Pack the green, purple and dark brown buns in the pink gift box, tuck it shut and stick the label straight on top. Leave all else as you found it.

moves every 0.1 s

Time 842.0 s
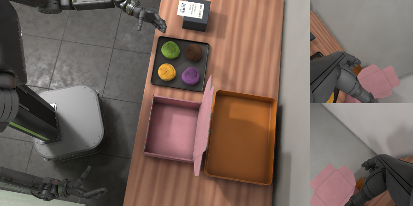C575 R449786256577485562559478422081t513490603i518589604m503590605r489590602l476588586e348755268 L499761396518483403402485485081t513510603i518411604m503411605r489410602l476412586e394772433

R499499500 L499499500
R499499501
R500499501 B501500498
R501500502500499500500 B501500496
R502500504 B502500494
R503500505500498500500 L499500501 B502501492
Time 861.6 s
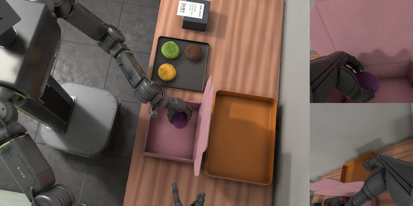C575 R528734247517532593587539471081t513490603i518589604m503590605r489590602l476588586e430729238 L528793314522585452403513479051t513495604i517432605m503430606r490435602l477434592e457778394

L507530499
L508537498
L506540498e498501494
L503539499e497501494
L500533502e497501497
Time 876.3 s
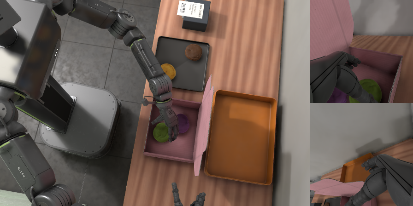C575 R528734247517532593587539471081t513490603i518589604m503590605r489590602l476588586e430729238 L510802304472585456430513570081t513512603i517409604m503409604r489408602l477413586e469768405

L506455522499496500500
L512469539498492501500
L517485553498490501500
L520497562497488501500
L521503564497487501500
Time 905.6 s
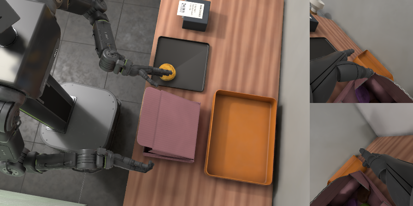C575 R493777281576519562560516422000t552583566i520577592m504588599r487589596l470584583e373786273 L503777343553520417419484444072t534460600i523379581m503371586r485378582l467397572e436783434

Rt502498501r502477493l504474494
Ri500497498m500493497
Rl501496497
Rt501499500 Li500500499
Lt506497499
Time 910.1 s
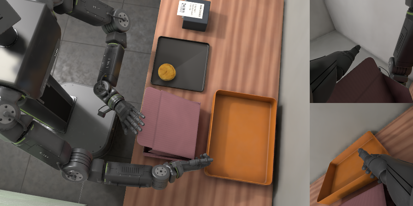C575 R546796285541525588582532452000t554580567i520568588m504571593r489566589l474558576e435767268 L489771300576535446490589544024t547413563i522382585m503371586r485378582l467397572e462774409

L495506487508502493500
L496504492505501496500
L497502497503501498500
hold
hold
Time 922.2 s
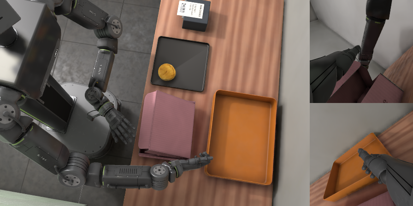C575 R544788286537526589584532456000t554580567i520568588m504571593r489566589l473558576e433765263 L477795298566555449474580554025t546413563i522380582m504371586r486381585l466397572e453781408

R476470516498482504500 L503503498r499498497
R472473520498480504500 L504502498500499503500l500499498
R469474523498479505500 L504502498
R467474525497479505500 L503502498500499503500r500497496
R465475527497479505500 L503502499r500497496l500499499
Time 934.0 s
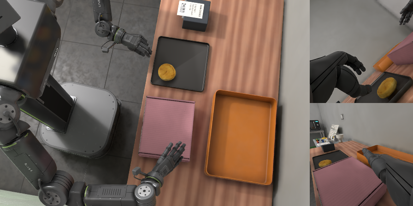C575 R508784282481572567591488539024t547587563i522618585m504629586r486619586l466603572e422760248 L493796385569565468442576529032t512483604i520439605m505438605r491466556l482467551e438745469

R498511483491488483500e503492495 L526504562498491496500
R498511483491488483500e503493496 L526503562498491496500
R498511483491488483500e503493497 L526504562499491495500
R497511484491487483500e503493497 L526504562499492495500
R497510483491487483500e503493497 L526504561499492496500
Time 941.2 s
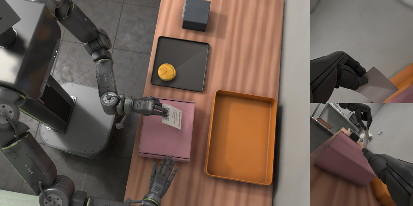C575 R507799260515593533539464585024t547587563i522618585m504629586r486619586l466603572e425754245 L511775315584553490448585506000t513465604i519456605m505457605r492465547l482465543e442786393

L497499486
L497499488e505496489
L498499490e507495491
L499499493e507496494
hold
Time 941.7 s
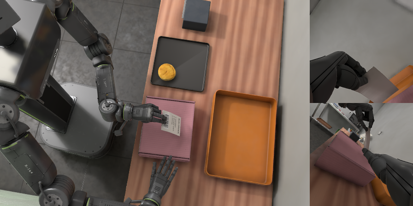C575 R507799260515593533539464585024t547587563i522618585m504629586r486619586l466603572e425754245 L510774308584553490447585506000t513465604i519456605m505457605r492465547l482465543e444785388

hold
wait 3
L499500502
L499500503
Lt501492497m499506496r499499499
hold
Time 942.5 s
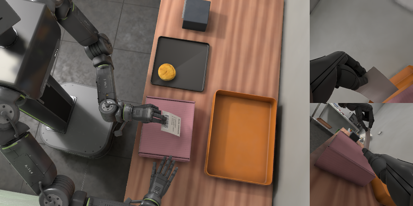C575 R507799260515593533539464585024t547587563i522618585m504629586r486619586l466603572e424754244 L510775308584553490447585506000t513465604i519456606m505457605r492464547l482465543e444785388

L500499502
hold
hold
R501501506e502497501 L498504502500503500500
R503503512 L496510502500506500500
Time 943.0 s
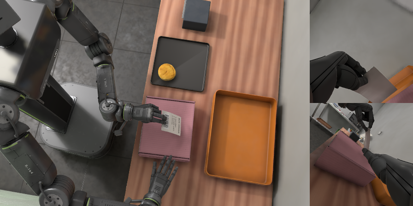C575 R508799261515593533539464585024t547587563i522618585m504629586r486619586l466603572e425753244 L510775308584553489448585507000t513466604i519456605m505457605r491464547l482465543e444785388

R505505519 L494520503500506500500
R507506524 L493527503500505500500
R509508526 L491531503
R509509527 L490530502
R509509526 L490527502
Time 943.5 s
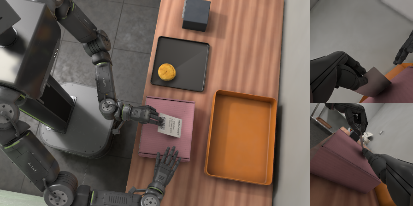C575 R511803270515593533539464585024t547587563i522618585m504629586r486619586l466603572e427755247 L507787309583553484448585510000t513466604i519457605m505457605r491464547l482465543e442786393

R508507524 L490524502
R506506520 L490521502
R504504515 L491518502
R502502509 L494511502
hold
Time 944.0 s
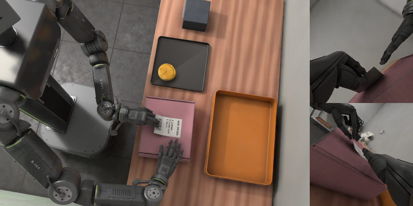C575 R514805277515593533539464585024t547587563i522618585m504629586r486619586l466603572e429757251 L504794309583553484448585510000t513466604i519457605m505457605r491464547l482465543e439788393

hold
R499499502 L499500501
hold
hold
hold
hold
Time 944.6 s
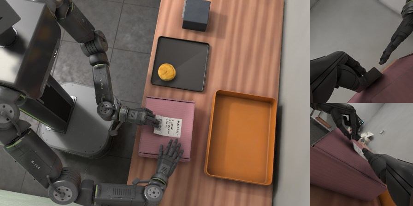C575 R514805277515593533539464585024t547587563i522618585m504629586r486619586l466603572e429757251 L504795309583553484448585510000t513466604i519457605m505457605r491464547l482465543e439788393

R499499502
hold
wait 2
R499501510 Lt500494498i499505498m500504498
R499503519 Lt500498499i500502499m500501499
R499505529 Lt500501500i500499500m500499500
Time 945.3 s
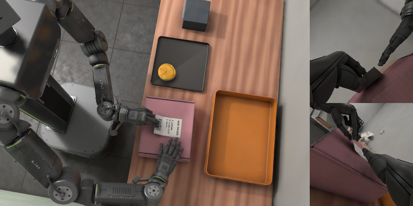C575 R514806279515593533539464585024t547587563i522618585m504629586r486619586l466603572e429758251 L504795309583553484448585510000t512466604i519456605m505457605r491464547l482465543e439788393

R498507534 Lt500501500i500498500m500499500
R498511531 Lt500502500i500498500m500498500
R498516523 Lt500503500i500497500m500497500
R499518513 Lt500507500i500493500m500493500r500501501l500500501
R499517507 Lt500511500i500491500m500491500
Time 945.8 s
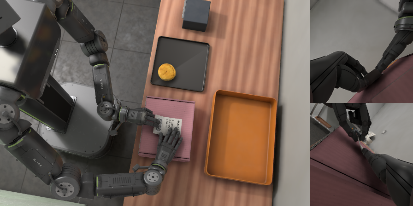C575 R513811290515593533539464585024t547587563i522619584m504629586r486620585l466603572e428762255 L504795309583553484448585510005t512470604i520452605m505453605r491464547l482465543e439788393

R498513503i501502497r499502497 Lt500510500r500502505l501502504
Ri501498502r499501498 Lt500507500r500501504l501503504
Ri501500499r499500499 Ll500501504
R499505502497500501500r499499500 Lr500500502l500500503
Ri501497502m500497503r499497503l500500499
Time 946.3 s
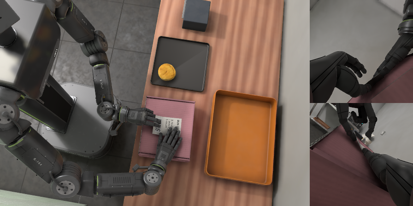C575 R513813290516592535539461584026t547587563i522621580m503631583r486623581l466603571e428764256 L504795309583553484448585510023t513482604i520445605m505446605r491466552l482467548e439787393

Ri501499500m500497504r499499500 Lt500499500r500500502
Ri501497502r499497502l500499500 Lt500498500l501500501
R499504502i501499499m501496504r499499500l500500501 L498499502t500497500r500500502
R499503502t500500499i501497502m501497504r499496502 L496499502t500496500
R499502502i502499498m501496504r499499499 L494498502
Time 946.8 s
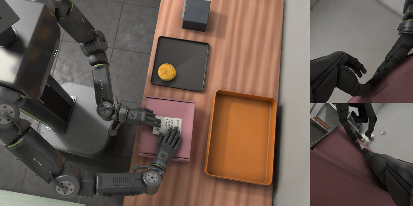C575 R513813290517592535539461584026t546588562i522622580m504631583r485623580l466604571e428764256 L503795309583553484448585510022t513480605i520445605m505446605r491466555l482467550e439788393

Rm500495505l500500499 L491498502t500497500
Rt501500500i501499498m500496504r498499499l500498502 L489497502t500497499
Ri501499500m500495506l500500499 L487497503t500498500
Rt500500501i500500501r499499501 L487498503
R500502501i499500503r500499502l500501498 L486498503
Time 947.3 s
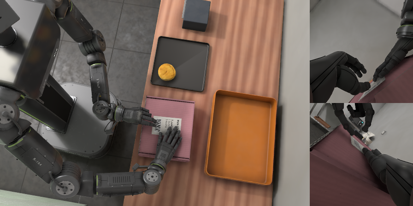C575 R513813290517593534539462584026t547587562i524621578m503631583r484622578l466603572e428763256 L499794310583553484448585510018t513476605i520445605m505446605r491466555l482467550e436789394

Rm501494507r501499503 L489498503
Rt501499500 L493499502
Rm501493508l500500498
Rt499500500i499499502r500499503l500501497
Rt499500500l500501497
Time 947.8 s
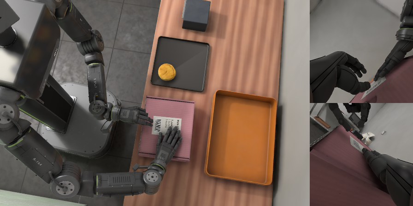C575 R513813290517592534539462584026t547587562i523621580m504630584r485623580l467603572e428763256 L496794310583553484448585510018t513476605i520445605m505446605r491466555l482467550e435789395

Ri499499502r501498503l500501497
Ri499498503r501497503l500501496
Rr501496504l500502495
Rt500501500i499497503r500498503l500500499e502503505
Ri498496504l500500501
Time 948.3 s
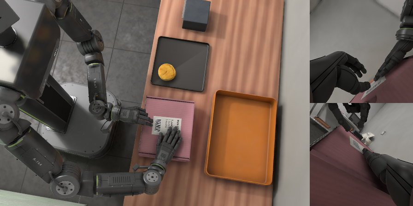C575 R513813290517592535539462584026t546587562i523621581m504630585r485622581l467604569e428764256 L496794310583553484448585510018t513476605i520445605m505446605r491466555l482467550e435789395

Ri498497503r500498502l500500501
Ri499499501r501496504l500499502
Ri499499501
Rt501500500r500498502
Rr500498502
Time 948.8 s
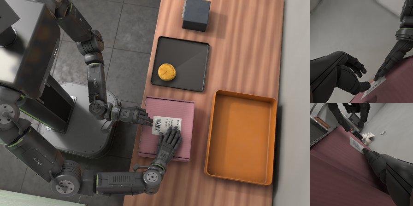C575 R513813290517592535539462584025t547587562i523621581m504629585r485622581l467603572e428764257 L496794310583553484448585510018t513476605i520445605m505446605r491466555l482467550e435789395

hold
Rt501499500
R499496501t499500500m500494506 L498493502
R498485502 L495484503
R488481503m500493506 L494475513500496500500e485505502
R473485505r500501500 L495470527499490500500e468508501
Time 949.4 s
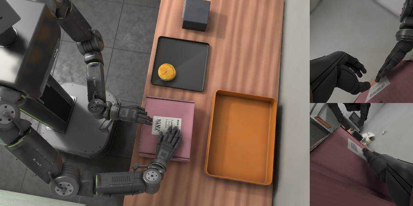C575 R513810291516593534539463584023t547587562i522620582m504625589r485620583l467603572e427764254 L496791310583553484448585510018t513476605i520445605m505446605r491466555l482467550e433790395

R468499505i501501499m500503497r500501499e471508487 L497468541499483499500e460509499
R477515504m500506495r500501499e482511499 L499469550500479499500e457507497
R489520502m500505495 L502472551500478499500e462504494
L504476548500480500500e471502495
R500499501r500500499 L503481539500484500500
